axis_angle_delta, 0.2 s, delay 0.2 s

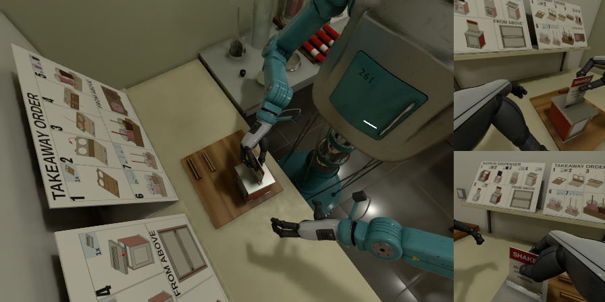R 445 -69 216, 23 57 -79, 97 -17 16, 0, tips 17 39 124, 22 55 127, 1 53 124. L 446 104 204, -15 -65 -75, -98 20 2, 96, tips 16 21 118, 21 -114 119, 4 -115 120. Base. Camera 671 111 883, -24 -37 -90, -81 58 -2

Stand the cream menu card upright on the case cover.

right position: -0.5 -1.0 2.3; gripper: 2.9; thumb: -0.2 -1.5 0.0; index: -0.1 1.6 -0.1; middle: 0.1 1.5 0.0
left position: 0.0 0.0 0.0; thumb: 0.0 0.0 0.0; index: 0.0 -0.1 -0.1; middle: 0.0 0.0 0.0
base: 0.0 0.0 0.0
